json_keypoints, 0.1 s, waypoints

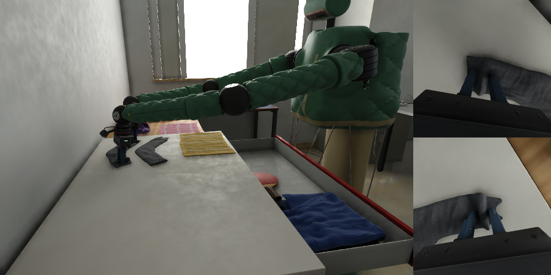R 1061 -184 835, 8 -4 -100, -46 -89 0, 31. L 1078 98 835, 15 7 -99, 42 -91 0, 30. Base. Camera 841 1187 1285, -14 -94 -32, -99 15 -2
{"right": {"points": [1052.1, -180.0, 954.3, 1072.9, -161.7, 834.8, 1049.4, -206.7, 834.6]}, "left": {"points": [1060.4, 89.8, 953.9, 1088.7, 75.4, 835.4, 1067.4, 121.1, 835.5]}, "base": [0.0, 0.0, 0.000]}

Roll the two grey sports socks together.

{"right": {"points": [1056.0, -175.5, 951.1, 1072.5, -163.0, 831.4, 1054.9, -196.5, 831.5]}, "left": {"points": [1063.6, 85.1, 950.8, 1088.1, 76.2, 832.2, 1072.7, 110.4, 832.4]}, "base": [0.4, -0.5, 0.000]}
